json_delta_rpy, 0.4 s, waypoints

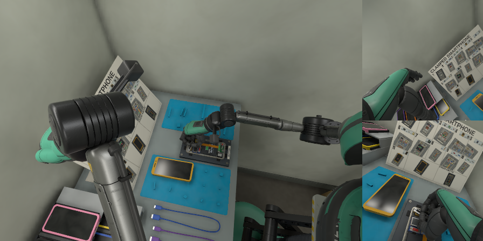R 475 -225 875, 0 26 -97, 100 1 1, 0, tips 18 37 106, 19 52 109, 7 44 67, -10 41 60, -21 40 54. L 603 40 1254, 0 0 -100, -100 0 0, 96, tips 15 12 123, 21 -106 124, 4 -106 125, -13 -107 122, -28 -104 102. Base. Camera 377 127 1617, 20 -51 -84, -94 -35 -1

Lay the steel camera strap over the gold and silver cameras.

{"right": {"position": {"x": 0.0, "y": 0.1, "z": -2.5}, "rotation": {"roll": -0.1, "pitch": -0.1, "yaw": 0.0}, "thumb": {"thumb_x": 0.2, "thumb_y": -2.5, "thumb_z": 0.0}, "index": {"index_x": 0.0, "index_y": 1.1, "index_z": 0.0}, "middle": {"middle_x": 0.0, "middle_y": -0.1, "middle_z": -0.6}, "ring": {"ring_x": -0.1, "ring_y": 0.2, "ring_z": 0.0}, "little": {"little_x": 0.0, "little_y": 0.4, "little_z": -0.5}}, "left": {"position": {"x": -0.1, "y": 0.0, "z": 0.1}}, "base": {"forward": 0.1, "left": 0.0, "turn_left": 0.0}}
